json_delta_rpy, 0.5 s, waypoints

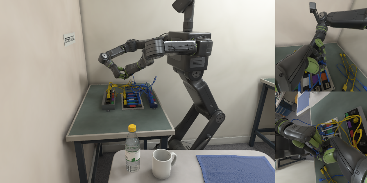R 398 -162 187, -95 -6 -31, 17 75 -64, 4, tips 16 37 125, 24 56 126, 6 56 126, -10 43 56, -22 42 51. L 390 -156 193, -6 -69 -72, -99 15 -6, 8, tips 15 -30 125, 15 -63 126, 7 -43 74, -10 -40 66, -22 -39 60. Base. Camera 695 1154 553, -25 -90 -35, -96 27 -1

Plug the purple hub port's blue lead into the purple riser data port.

{"right": {"position": {"x": 0.1, "y": 0.0, "z": 0.1}, "grip": 0.00, "thumb": {"thumb_x": 1.7, "thumb_y": 17.6, "thumb_z": -6.2}, "index": {"index_x": -2.1, "index_y": -8.1, "index_z": -3.4}, "middle": {"middle_x": -0.9, "middle_y": -9.3, "middle_z": -4.9}, "ring": {"ring_x": -0.1, "ring_y": 0.3, "ring_z": -0.1}, "little": {"little_x": 0.4, "little_y": 0.0, "little_z": -0.1}}, "left": {"position": {"x": -0.2, "y": -0.1, "z": 0.0}, "grip": 0.00, "thumb": {"thumb_x": 0.0, "thumb_y": -2.5, "thumb_z": -0.5}, "index": {"index_x": 1.3, "index_y": 11.1, "index_z": -0.5}, "middle": {"middle_x": 0.0, "middle_y": -0.1, "middle_z": -0.1}, "ring": {"ring_x": 0.0, "ring_y": -0.1, "ring_z": 0.0}, "little": {"little_x": 0.5, "little_y": -0.8, "little_z": -0.6}}, "base": {"forward": -0.1, "left": 0.0, "turn_left": 0.0}}
